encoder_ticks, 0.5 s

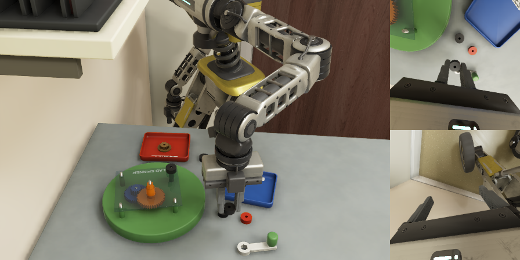R joints -42 9 -1 83 9 -41 0, 42 -272 459, 0 0 -100, 0 100 0, 110. L joints 33 93 -37 72 -86 86 51, 324 638 920, 0 0 -100, -94 33 0, 24. Torso joints 376. Base. Camera 660 1136 1532, -37 -73 -58, -89 45 0
1569,2154,2033,2994,2153,1582,2051,110,2420,3111,1625,2868,1070,3032,2623,24,376,0,0,2048

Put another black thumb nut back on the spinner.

1570,2153,2032,2992,2153,1583,2051,110,2692,2847,1703,2795,767,3301,3274,0,376,0,0,2048
